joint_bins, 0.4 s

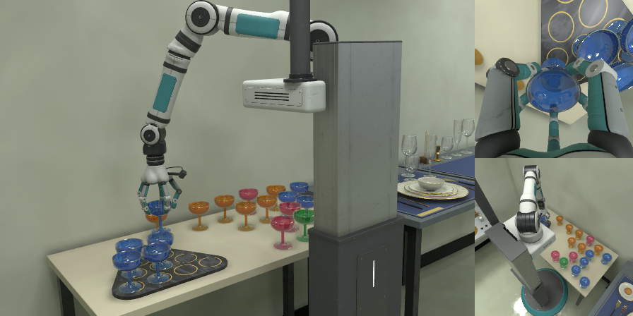R joints -44 70 87 0 23 -26, 445 376 921, 0 -1 -100, 33 94 -1, 79, tips 0 -48 146, 44 -15 146, 28 39 146, -28 38 146, -46 -15 146. Torso joints 980. Base. Camera -978 1059 1398, 80 -57 -20, -59 -81 -3

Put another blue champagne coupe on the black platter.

108 162 66 126 155 136 105 128 128 128 128 128 128 128 128 128 128 128 128 128 128 128 128 128 128 128
